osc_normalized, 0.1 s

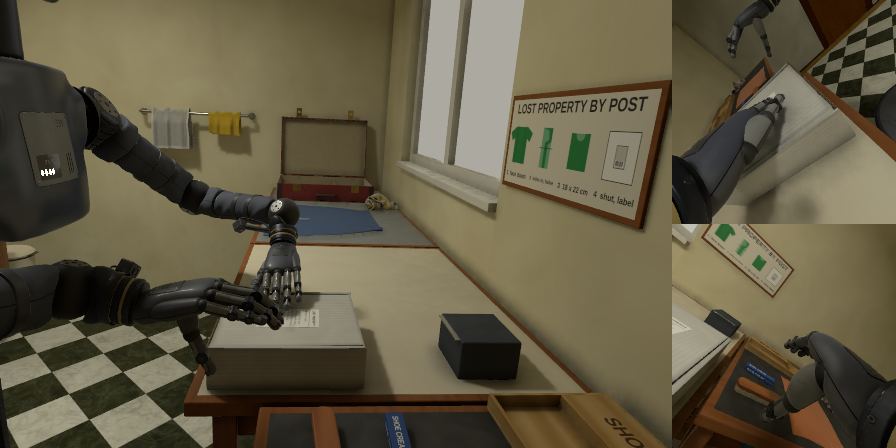R 467 -216 148, 67 1 -74, 74 2 67, 96, tips 15 -12 123, 21 106 124, 4 107 125, -13 107 122, -28 104 102. L 483 111 51, 5 -19 -98, 1 98 -18, 30, tips 56 -104 74, 27 -144 97, 5 -153 102, -18 -145 98, -39 -120 89. Base. Camera 556 -754 442, 5 97 -23, 100 -4 5

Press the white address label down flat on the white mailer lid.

[0.000, 0.000, 0.000, 0.000, 0.000, 0.000, -1.00, 0.000, 0.000, 0.000, 0.000, 0.000, 0.000, 0.000, 0.000, 0.000, 0.000, 0.000, 0.000, 0.000, 0.000, 0.000, -0.001, 0.000, -0.004, 0.000, 0.000, 0.000, 0.38, 0.000, 0.000, 0.000, 0.000, 0.000, 0.000, 0.000, -0.001, -0.007, 0.000, 0.000, 0.000, 0.000, 0.000, 0.000, 0.000, 0.000, 0.000]
